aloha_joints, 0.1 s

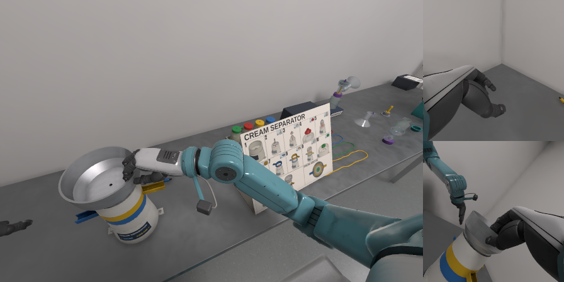R joints 29 22 -37 128 44 -48 -2, 415 45 272, 32 61 -73, 37 63 68, 0, tips 15 40 124, 22 57 125, 4 55 125. L joints 36 69 -52 131 12 -86 142, 473 354 173, 58 -20 -79, -33 -94 0, 24, tips 15 -19 124, 16 -74 125, 6 -43 74. Torso joints 344. Base. Head -23 43. Camera 133 -32 606, 68 -28 -68, -38 -92 0
[0.632, 1.204, -0.910, 2.287, 0.214, -1.506, 2.486, 0.25, 0.015, -0.019, 0.124, 0.016, -0.074, 0.125, 0.006, -0.043, 0.074, 0.504, 0.376, -0.653, 2.238, 0.771, -0.836, -0.036, 0.01, 0.015, 0.040, 0.124, 0.022, 0.057, 0.125, 0.004, 0.055, 0.125, 0.344, 0.000, 0.000, 0.000, -0.394, 0.747]

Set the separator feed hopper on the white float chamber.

[0.632, 1.204, -0.910, 2.287, 0.214, -1.506, 2.486, 0.26, 0.015, -0.019, 0.124, 0.015, -0.075, 0.125, 0.006, -0.044, 0.075, 0.495, 0.379, -0.655, 2.233, 0.773, -0.819, -0.046, 0.00, 0.017, 0.055, 0.119, 0.021, 0.049, 0.122, 0.005, 0.048, 0.121, 0.344, 0.000, 0.000, 0.000, -0.392, 0.747]
